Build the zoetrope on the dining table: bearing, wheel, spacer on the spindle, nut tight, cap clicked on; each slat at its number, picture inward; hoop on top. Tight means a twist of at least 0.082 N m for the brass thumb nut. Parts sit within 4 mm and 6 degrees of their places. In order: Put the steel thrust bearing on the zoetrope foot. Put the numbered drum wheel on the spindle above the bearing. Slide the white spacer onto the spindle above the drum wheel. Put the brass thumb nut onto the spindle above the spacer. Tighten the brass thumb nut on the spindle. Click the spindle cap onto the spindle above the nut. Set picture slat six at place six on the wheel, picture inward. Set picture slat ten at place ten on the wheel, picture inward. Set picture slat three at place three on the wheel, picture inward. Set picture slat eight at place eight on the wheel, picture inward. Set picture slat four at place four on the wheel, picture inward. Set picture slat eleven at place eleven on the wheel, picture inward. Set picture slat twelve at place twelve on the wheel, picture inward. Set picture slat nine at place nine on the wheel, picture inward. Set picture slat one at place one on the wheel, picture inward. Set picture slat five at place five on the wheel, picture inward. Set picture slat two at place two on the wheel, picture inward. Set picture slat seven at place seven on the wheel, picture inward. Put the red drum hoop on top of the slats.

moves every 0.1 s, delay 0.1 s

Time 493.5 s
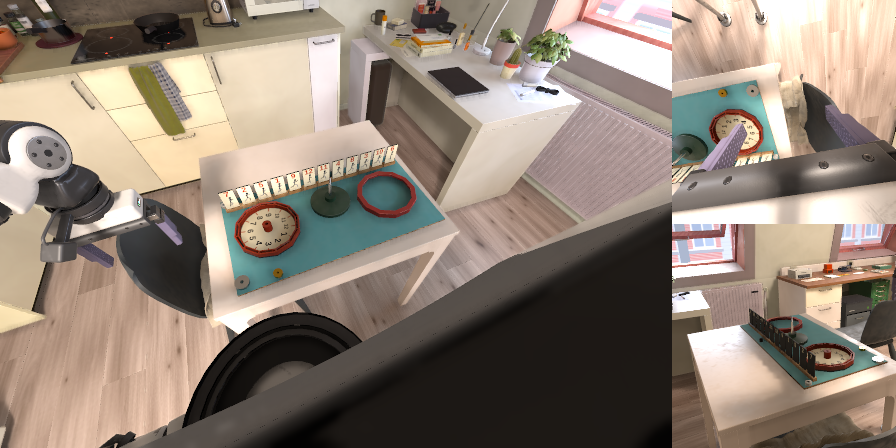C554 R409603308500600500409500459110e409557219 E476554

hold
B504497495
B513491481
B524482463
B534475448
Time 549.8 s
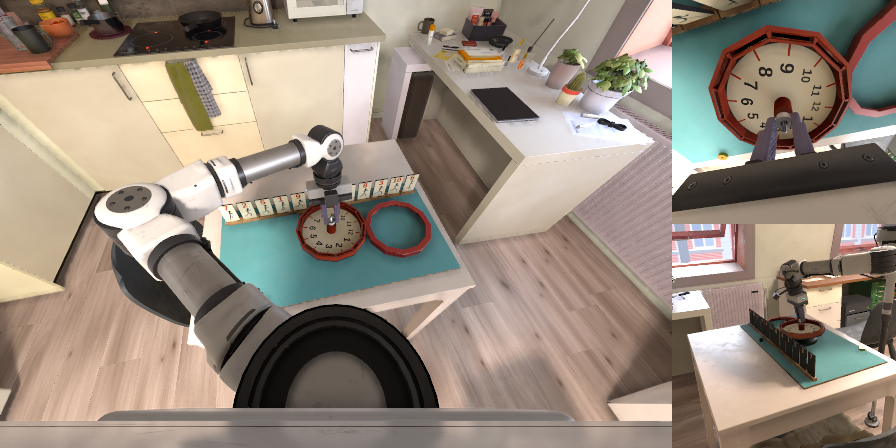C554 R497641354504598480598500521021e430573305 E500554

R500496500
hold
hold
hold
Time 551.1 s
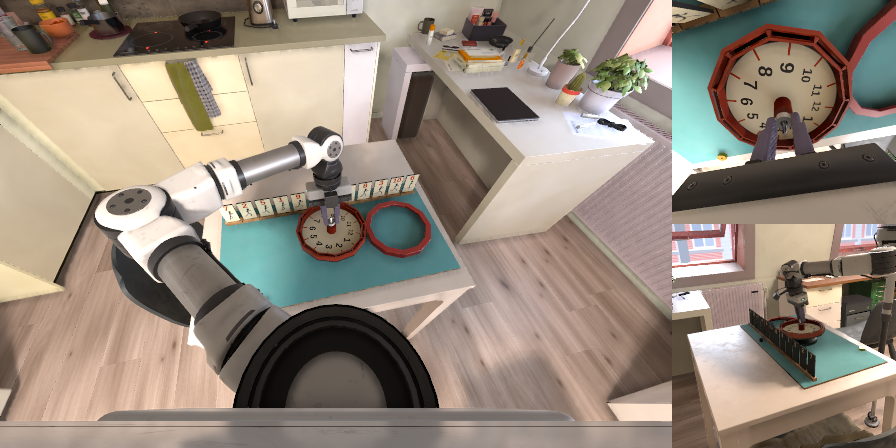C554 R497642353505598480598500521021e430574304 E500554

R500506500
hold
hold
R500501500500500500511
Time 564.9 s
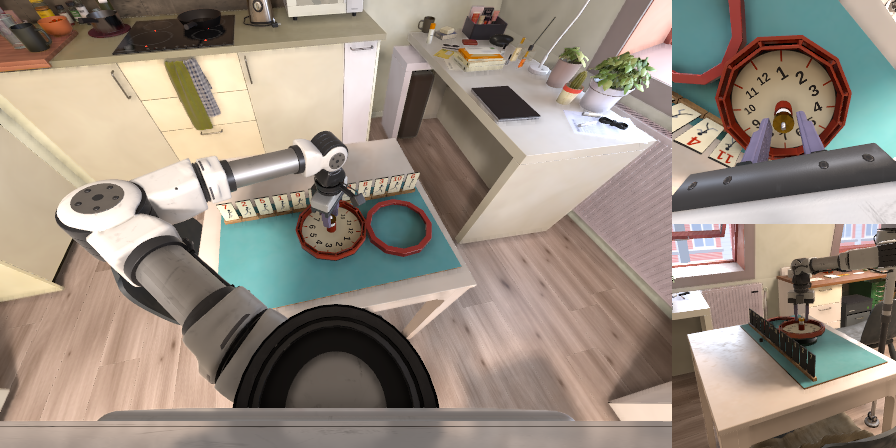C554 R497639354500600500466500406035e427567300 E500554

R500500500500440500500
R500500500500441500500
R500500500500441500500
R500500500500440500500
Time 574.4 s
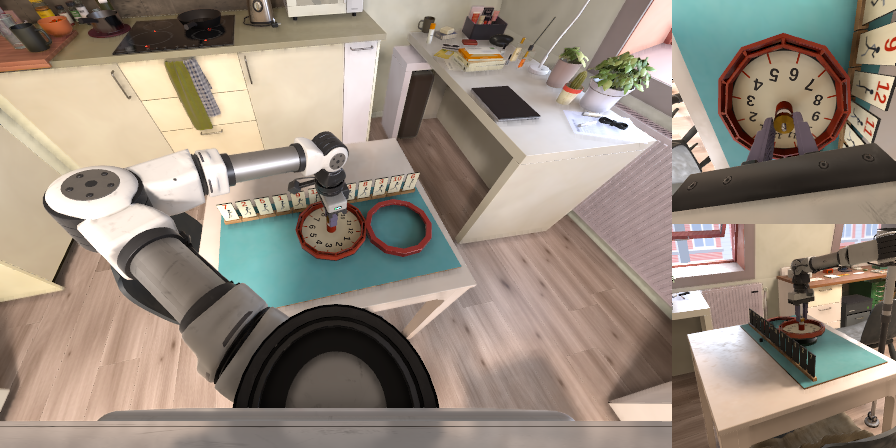C554 R497639354500600500465500594026e428561300 E500554

R499500500500532500500
R500500500500547500500
R500500500500556500500
R500500500501559500500
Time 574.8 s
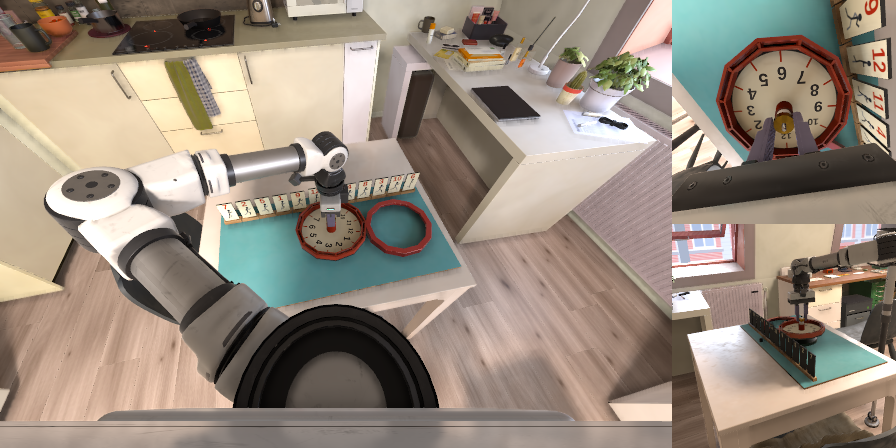C554 R497639354500600500506500600026e428562300 E500554

R499500500501560500500
R499500500500560500500e498507499
R499500500500559500500
R499500500500547500500
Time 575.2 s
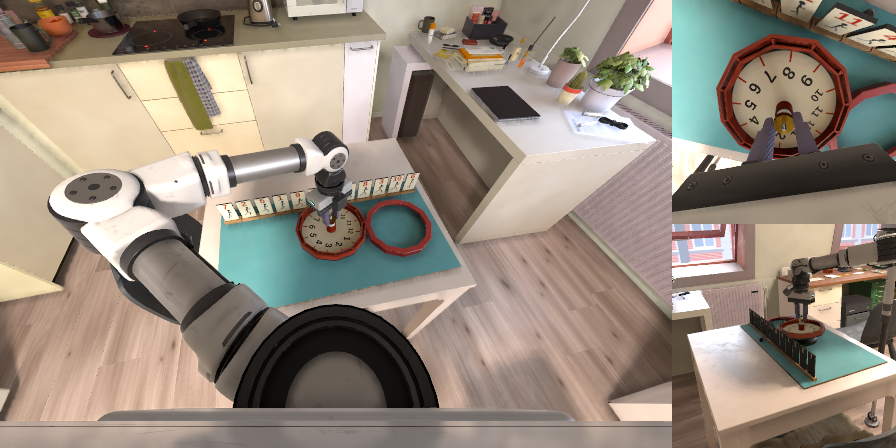C554 R497639354500600500580500559026e427564300 E500554

R499500499500532500500
R499500499500522499500
R499500499500520500500
R499500499500520500500
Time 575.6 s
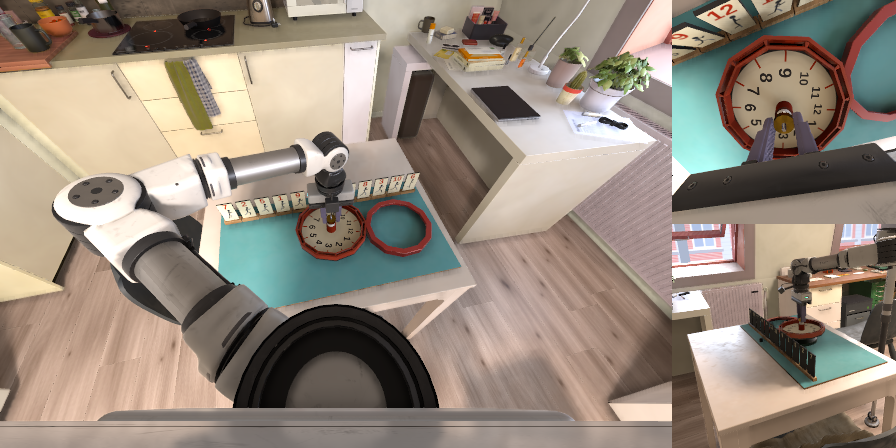C554 R497640354500600500600500510026e427564300 E500554

R499500499500521499500
R499500499500532499500
R499500499500548499500
R499500499500557499500
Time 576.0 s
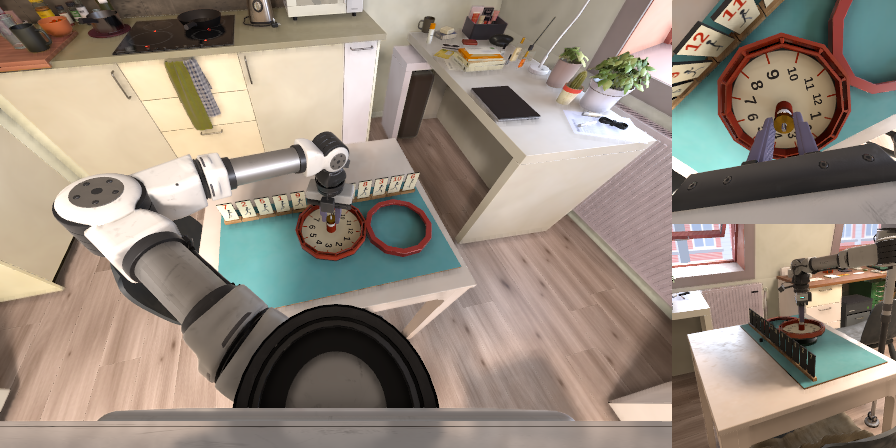C554 R497640354500600500596500474026e427565300 E500554

R499500499500560499500
R499500499500560500500e499506499
R499500500500560500500
R499500500500560500500
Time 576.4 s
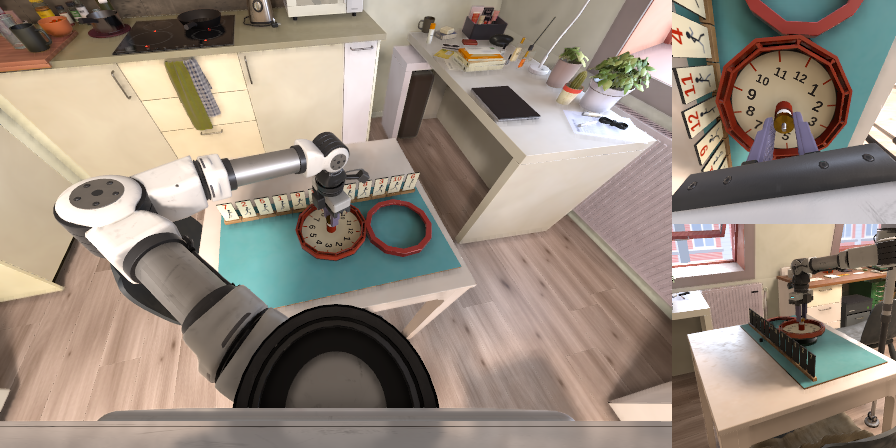C554 R497639354500600500543500410026e427566300 E500554

R498500500500560500500
R498500500500560500500
R499500500500560500500
R499500500500560500500
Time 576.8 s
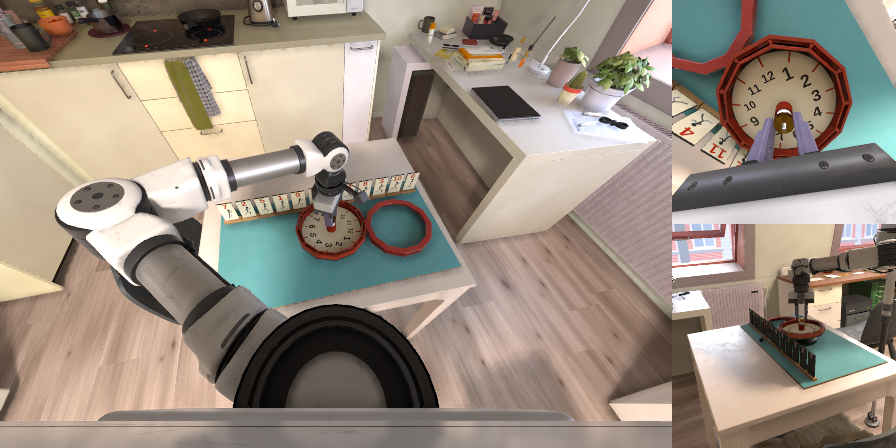C554 R497639354500600500458500409026e427566300 E500554

R499500500500560500500
R499500500500553500500e500504500
R499500500500543500500
R499500500500530500500
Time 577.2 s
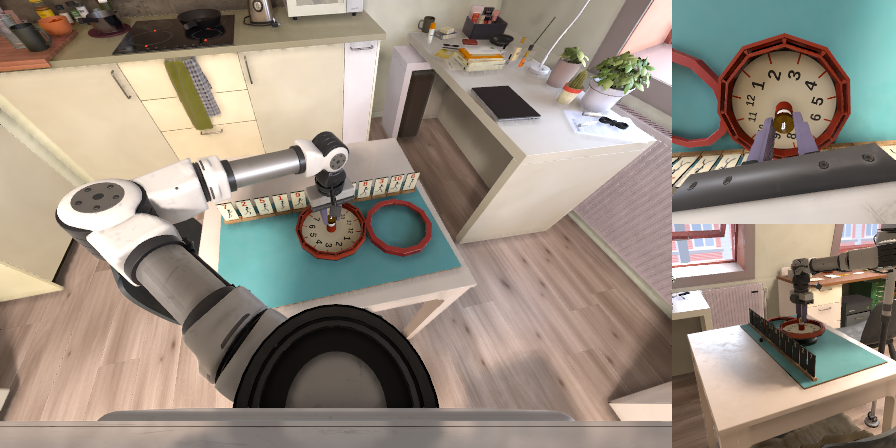C554 R497639354500600500404500471026e427567300 E500554

R499500500500518500500
R499500500500512500500
R499500500500510500500
R499500500500510500500
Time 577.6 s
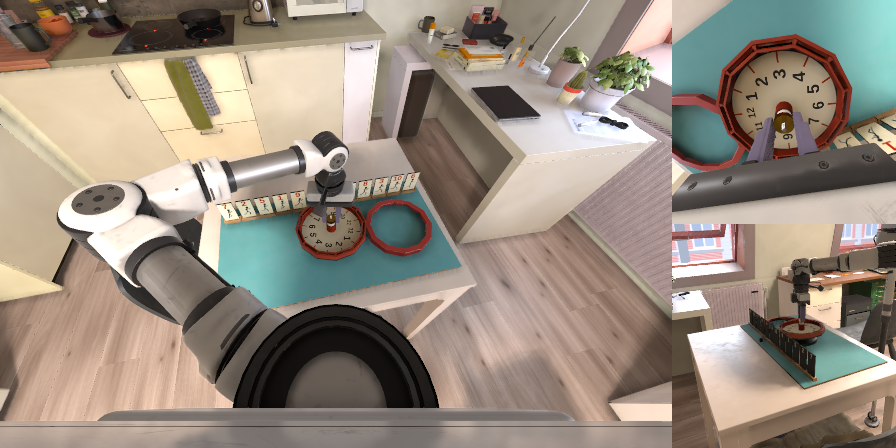C554 R497639354500600500400500504026e427567300 E500554

R499500500500510500500
R499500500500516500500
R499500500500524500500
R499500500500529500500
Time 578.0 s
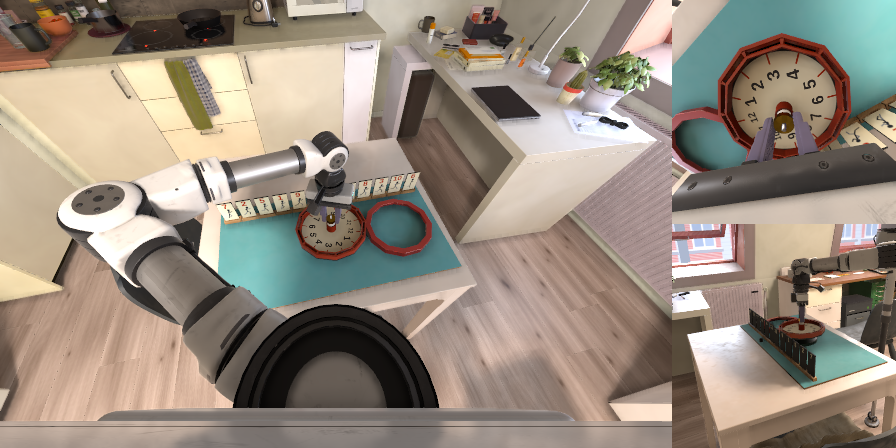C554 R497639354500600500403500522026e427567300 E500554

R499500500500530500500
R499500500500529500500
R499500500500527500500
R499500500500518500500
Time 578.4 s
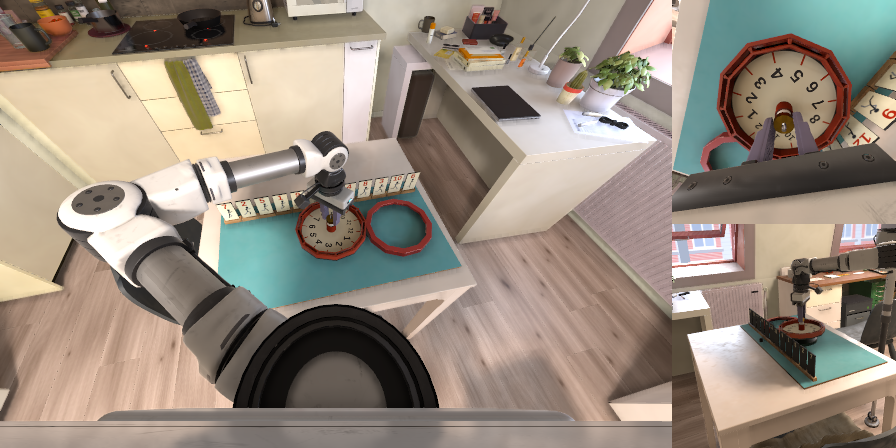C554 R497639354500600500421500561026e427567300 E500554

hold
R500500500500501500500
hold
R499500500500500500510
R499500500500500500509
